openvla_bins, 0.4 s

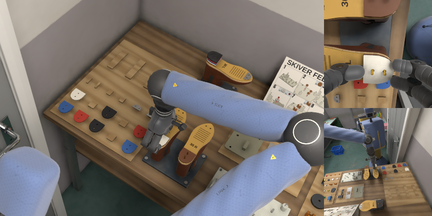R -8 111 1450, -8 58 81, -55 65 -52, 41, tips 0 -33 159, 15 31 160, -15 31 161. Base. Camera 1384, 8 -59 -81

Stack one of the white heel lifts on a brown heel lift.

128 128 128 128 128 128 82 128 117 131 128 137 130 128 137 130 128 128 128
